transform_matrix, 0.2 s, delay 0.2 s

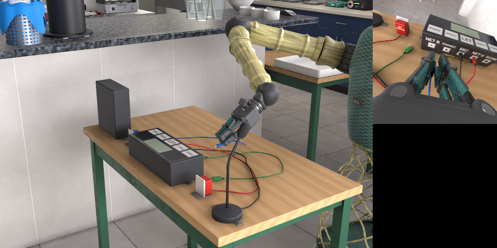R 793 54 104, 81 18 -56, 22 -98 0, 10. Base. Camera 1418 1517 731, -30 -89 -34, -95 32 -1
matrix: 0.544 0.217 0.810 0.793 0.119 -0.976 0.181 0.054 0.830 -0.002 -0.557 0.104; gripper: 0.010
base: 0.000 0.000 0.000

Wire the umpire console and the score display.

matrix: 0.464 0.225 0.857 0.827 0.108 -0.974 0.198 0.078 0.879 0.000 -0.476 0.067; gripper: 0.000
